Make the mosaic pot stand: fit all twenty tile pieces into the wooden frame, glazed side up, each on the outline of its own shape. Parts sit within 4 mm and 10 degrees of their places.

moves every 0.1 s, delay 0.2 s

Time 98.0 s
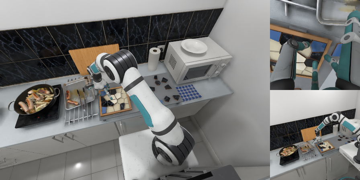C555 R432697389500600500534500594060t500462647i612463630m522531647r478531647l387463629e488577326

R494507540500480501500
R496507528501486501500
R498507517501491500500
R500504507501495500500
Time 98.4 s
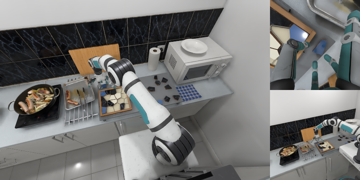C555 R429700406500600499505501600060t500462647i612463630m522531647r478531647l387463629e486594334

hold
R501498499
hold
R501499499t500502500m498498500r501499500
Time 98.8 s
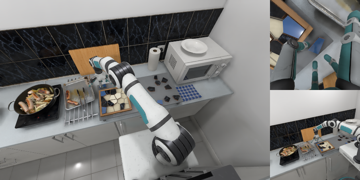C555 R428702408500600500500500600060t500462647i612463630m522531647r478531647l387463629e486597335

R502504500t500506500m496495500r503496500
R503509500500499501500t500509500m495492500r505493500
R503512500t500510500m494491500r506491500
R502511500t500510500m493491500r507491500
R501508499t500511500m493491500r507491500
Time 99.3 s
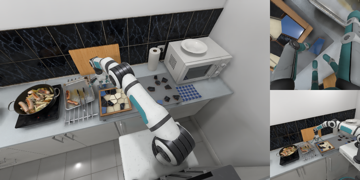C555 R429704409500600500499500600047t500470647i612463630m518525647r481526647l387463629e486599336

R501503499t500506500m496495499r507491500
R502500499t500506500m496494499r503495500
Rt500502499m499498499r501498499
Rt500505497i500500499m497496498r502496497l502500502
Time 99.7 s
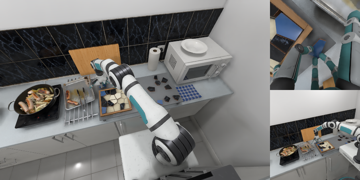C555 R428707409499600500499500600025t500480647i612463630m512517647r488517648l387463629e486600336

Rt500508495i497501503m496494496r504494496l506502505
Ri494502505m495493496r505494496
Rt500509496i494502505l506502505
Ri494502505l506502505
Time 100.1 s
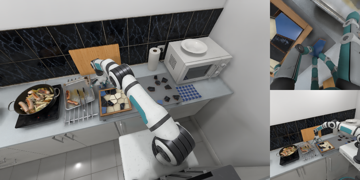C555 R429707409499600500499500600024t500480647i608464633m512516647r487516647l391464632e486600336

R502497498i494502505l506502505
R502494498l506502504
R501488499t500508497m496494497r505495497l506502504
R502483499t500506497i500501500m497495497r504496497l506502504
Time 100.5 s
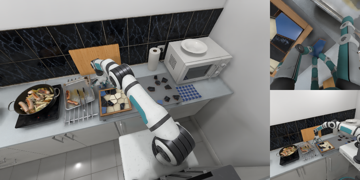C555 R429707409500600500499500600024t500480647i601467639m512516647r487516647l397466637e486600336

R505481498500504500500i501500499l506502503
R510481496500511500500l504501502
R519485493500521500500i499500500l503501501
R526489490500529500500i497501502
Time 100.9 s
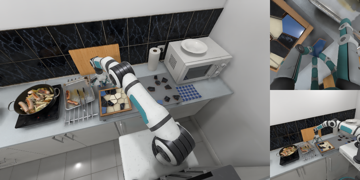C555 R430701408500600500504500600024t500480647i600468640m512517647r488515647l405469642e487593335

R530493488500534500500
R530495487500536500500t500507496i496501502m495494496r504496497l501500501
R531496488500536500500t500508496i497501502m495493496r505495497l503501502
R531497488499536500500i497501502
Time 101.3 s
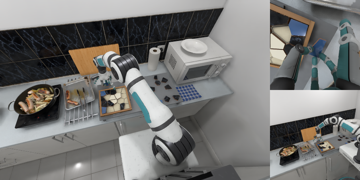C555 R440697404499600500546500589024t500480647i598468641m512517647r488515647l407470643e493580332

R531498488499536500500i496501502l503501501
R531498488500537499500i498501501l502501501
R531499488500537499500i499500500
R531500488500536500500i498501501
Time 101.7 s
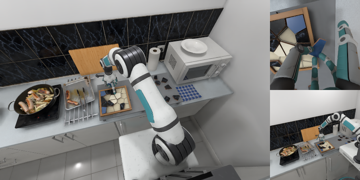C555 R453696399499600500585501552024t500480647i593470644m512517647r488515647l410471645e499572330

R531502488500536500500
R530503488500535500500
R528505489499532500500
R524505490499528500500
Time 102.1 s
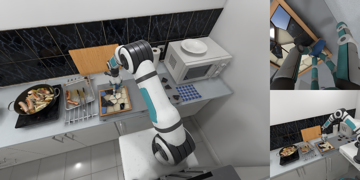C555 R466697395500600500600500500024t500480647i591471644m512517647r488515647l410471645e505565328

R518505493500520499500
R511505495500512499500
R505503497500506500500
R502500499t500506497i499500500m496495497r504497498
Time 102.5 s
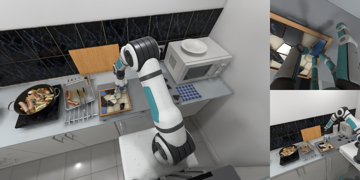C555 R474700391500600500594500465024t500480647i591471645m512517647r488515647l411471645e507564328

Ri500500499l498499499
Ri502499499l497499499
Rl497499498
R501501499
R502503498
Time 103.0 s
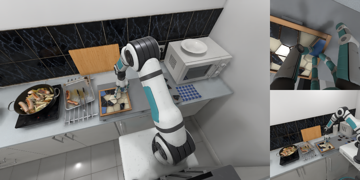C555 R475700391500600500592500462024t500480647i592470644m512517647r488515647l408470644e507564328

R502505498
R501505498i501500499l499499500
R501505499
R501503499
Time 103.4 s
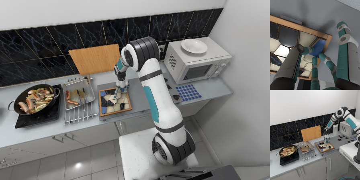C555 R475702390500600500592500462024t500480647i593470644m512517647r488515647l407470643e507565329

R501501500
hold
hold
R502499499
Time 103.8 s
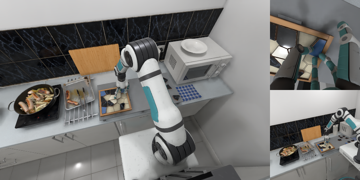C555 R475704391500600500592500462024t500480647i594470643m512517647r488515647l406469643e507566330

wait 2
R501498499t500504498i502499499m497496498r502498498l498500499
Rt500495499i509497495m502503499r498505499l491497494
R501497499t500486500i515495490m508511500r492512500l487496491
R501496499t500483501i514495490m510514500r491514501l486496490
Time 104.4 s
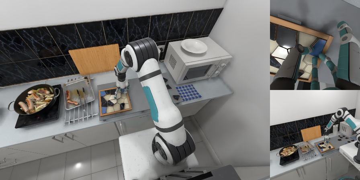C555 R475704390500600500592500462024t500480647i595469642m512517647r487516646l405469643e507565329

R501493499i511496491m508511500l488496491
R503490499
R509488497500497500500
R519489494500492500500i501500499r499501500
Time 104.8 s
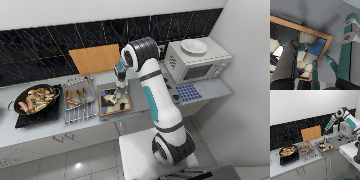C555 R475702390500600500592500462056t500464647i611464631m521529646r479529647l389464631e507564328

R536491489500483500500
R550493484500476500500
R558495481500472500500
R560497481500471500500
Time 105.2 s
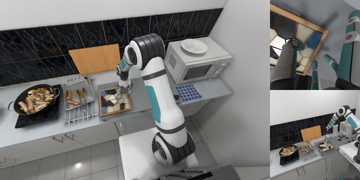C555 R486698387500600500598500479059t500463647i612463629m522530646r478530647l388463630e515557325

R561498481500471500500
R561499481500471500500
R561499480500471499500
R560499480500470499500
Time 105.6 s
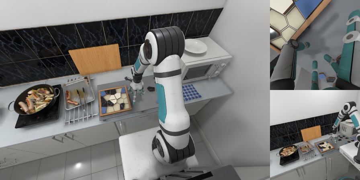C555 R511697379499600500598501521059t500463647i613463629m522530646r478530647l388463629e527551321

R560500481500470499500
R560502481500471499500
R555505483500474499500
R547508485500478499500
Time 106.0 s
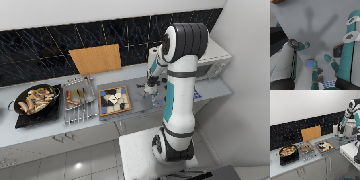C555 R536697371499600500579500561059t500463647i613463629m522530646r478530647l388463629e539547317

R533509489500484499500
R520509493500490499500
R509505497500495499500
hold
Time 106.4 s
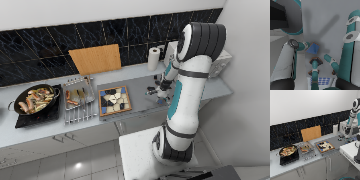C555 R553701365499600500559500581059t500463647i613463629m522530646r478530647l388463629e546548318

hold
hold
hold
R501505499t500503499m499499500r501498499
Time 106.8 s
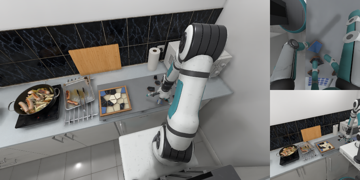C555 R555702365500600500556500583059t500463647i613463629m522530646r478530647l388463629e547549319

R501511500500499500500t500507499m497496500r504495499
R501513500t500509500m495493500r505493500
R500511500t500510500m494492500r506491500
R500508498t500511500m493491500r507491500
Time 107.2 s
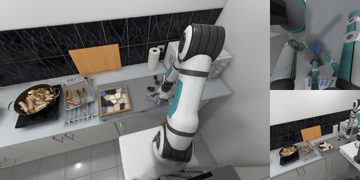C555 R555705366500600500556500583051t500468646i613463629m521528646r480527646l388463629e547551322

R500504498t500511500m493491500r507491500
Rt500505500m493490500r507491500
Rt500505500m497495500r503496500
Rt500501499m499498499r501499499
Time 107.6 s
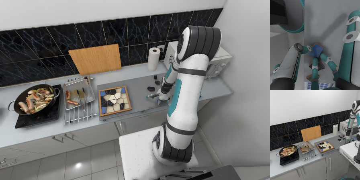C555 R555708365500600500556500583027t500480647i613463629m513519647r488517647l388463629e548552323

Rt500505497i498500501m498497497r503497497l501501501
Rt500508496i495502505m496495496r504495496l504502504
Ri494502505m496494496r505494496l506502505
Rt500508496i494502505l506502505
R501498499i494502505l506502505
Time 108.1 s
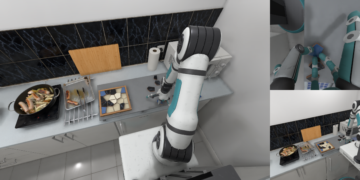C555 R555708366500600500556500583023t500481647i610464632m512517647r488516647l390464632e548552323

R501494499i494502505l506502505
R500488499i494502504l506502505
R499484498i494502504
R492482497500504500500
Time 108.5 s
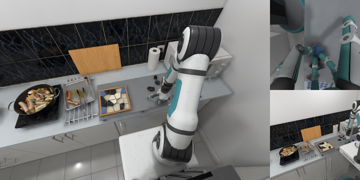C555 R555706365500600500556500583023t500481647i603467638m512517647r488516647l397467638e547551321

R482483496500510500500i495502503
R464486493499519500500
R449490490499527501500
R440493489500532501500i496501502
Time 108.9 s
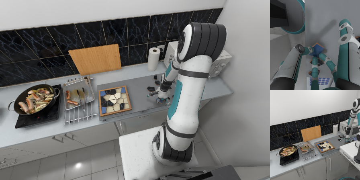C555 R549699364500600500564500577023t500482646i596469642m512517647r488516647l400468640e542546316

R438496487500533500500
R438497487500533500500
R438498488500534501500i497501501
R437499488500534501500
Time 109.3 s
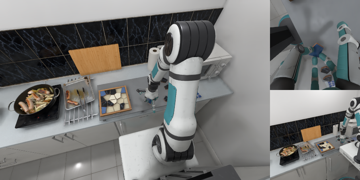C555 R527697361501600500589500545023t500482646i593470644m513517647r488515647l400468640e533544313

R438500488500533501500
R444503489500530501500
R453506490500526501500
R467508493500519502500
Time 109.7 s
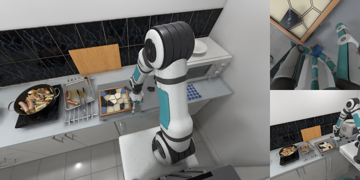C555 R497697355501600500600499492023t500482646i590471645m513517647r488515647l400468640e517546310

R480508495500511502500
R492504498500505501500
R498501499
hold
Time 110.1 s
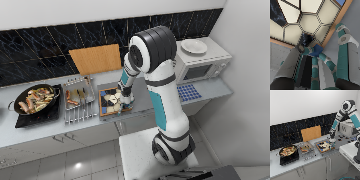C555 R484700353500600500595500468023t500482646i589471645m513517647r488515647l400468640e511548311

hold
hold
R501501500500501501500
R501504499500502500500
R501505499500502500500
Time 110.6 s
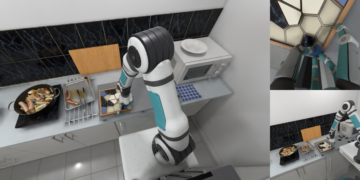C555 R484700353500600500595500467023t500482646i589471645m513517647r488515647l400468640e511549312

R501505499
R502504500
R502504500
R501502499
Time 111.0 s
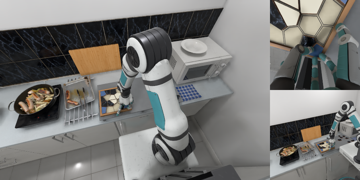C555 R484703353500600499594500465023t500482646i589471645m513517647r488515647l400468640e510550313

hold
hold
hold
Rt500506497i501499499m496495497r504496497l499500499
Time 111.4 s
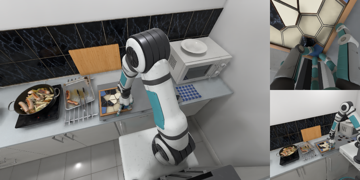C555 R484704353500600500594500465023t500482646i589471645m513517647r488515647l400468640e509551314

Rt500494499i510497495m502504499r497505499l495498496
R501497500t500481500i516495490m510514500r489515500l489496491
R501495500t500476501i521493486m513518501r486519501l489496491
R502493499t500482501i514495489r489515501l492497493
R503490499l496499496
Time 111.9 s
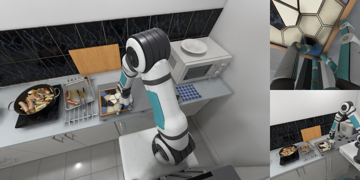C555 R484703353500600500594500465053t500465647i604466636m520527647r480527647l392465633e510550313

R508488501501498500500i503499497
R517489503500496500500l497499497
R533491507500493500500
R547494510500491500500l496499496
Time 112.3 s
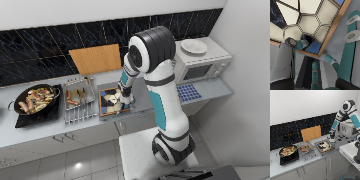C555 R487699354500600500595500468071t500457647i612463629m525535647r474535647l390464632e513547311

R554496512500489500500
R556497512500488500500
R556498512500488499500l497499497
R556498512500489499500
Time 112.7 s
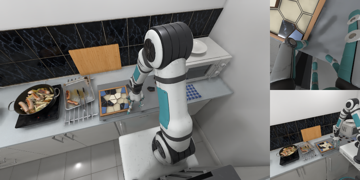C555 R508697359499600500599501483071t500457647i613463629m526535647r474535647l389464631e524545312

R556499512500489499500
R557499512501488499500
R557499512501488499500l498499498
R556499513500488499500
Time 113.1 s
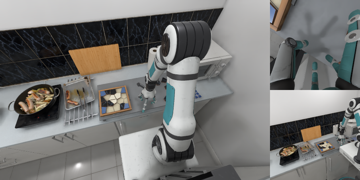C555 R532697364499600500600501500071t500457647i613463629m526535647r474535647l388464630e535545314

R556501513500488499500
R555503512500488499500l500500499
R550506511500490499500
R543508510500491500500
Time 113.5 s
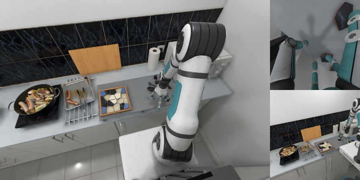C555 R556697369499600500598501518071t500457647i613463629m526535647r474535647l387463629e547548317

R530509507501493500500l496499497
R518508503501496499500l496499496
R508504500l497499497
hold
